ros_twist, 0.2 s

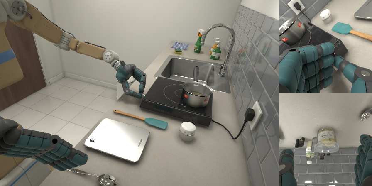R 570 -198 195, 69 1 -73, 1 100 2, 156, tips 0 -96 181, 43 93 184, 14 93 184, -14 93 184, -43 93 184. L 551 452 67, 85 -28 -45, -50 -72 -48, 0, tips 0 33 181, 43 8 168, 14 8 168, -14 8 168, -43 8 168. Camera 788 -281 523, -28 81 -52, 93 36 6

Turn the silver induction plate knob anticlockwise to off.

right_twist: {linear: {x: 0.000, y: 0.000, z: 0.000}, angular: {x: 0.00, y: 0.00, z: 0.00}}
right_gripper: {position: 0.156}
right_thumb: {thumb_x: 0.000, thumb_y: 0.000, thumb_z: 0.000}
right_index: {index_x: 0.000, index_y: 0.000, index_z: 0.000}
right_middle: {middle_x: 0.000, middle_y: 0.000, middle_z: 0.000}
right_ring: {ring_x: 0.000, ring_y: 0.000, ring_z: 0.000}
right_little: {little_x: 0.000, little_y: 0.000, little_z: 0.000}
left_twist: {linear: {x: -0.001, y: 0.020, z: -0.006}, angular: {x: -0.68, y: -0.02, z: 0.16}}
left_gripper: {position: 0.000}
left_thumb: {thumb_x: 0.000, thumb_y: -0.007, thumb_z: -0.002}
left_index: {index_x: 0.000, index_y: -0.005, index_z: -0.006}
left_middle: {middle_x: 0.000, middle_y: -0.005, middle_z: -0.006}
left_ring: {ring_x: 0.000, ring_y: -0.005, ring_z: -0.006}
left_little: {little_x: 0.000, little_y: -0.005, little_z: -0.006}
